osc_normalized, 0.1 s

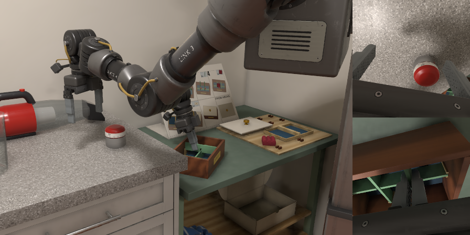R 415 -237 830, -34 -3 -94, 8 -100 0, 4. L 626 97 1019, 0 0 -100, 0 -100 0, 110. Base. Camera -72 866 1339, 43 -84 -31, -89 -46 1

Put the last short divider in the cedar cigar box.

[-0.004, 0.005, -0.035, 0.000, 0.000, 0.000, 1.00, 0.000, 0.000, 0.000, 0.000, 0.000, 0.000, -1.00, 0.000, 0.000, 0.000]
